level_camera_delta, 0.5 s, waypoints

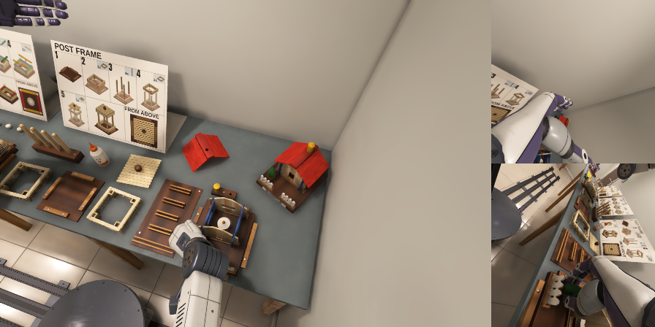R -119 717 208, 20 94 27, -85 3 53, 19, tips 15 29 124, 24 63 125, 6 63 125, -10 41 61, -22 41 55. L -366 224 475, 94 -1 -35, -33 -33 -88, 96, tips 15 12 123, 21 -106 124, 4 -106 125, -13 -107 122, -28 -104 102. Base. Camera 766, 2 83 55, 100 -3 0

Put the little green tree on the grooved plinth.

R500500500496500501485t500504499i500497499m500498499r500500500l500500500 L500500500 B500500500
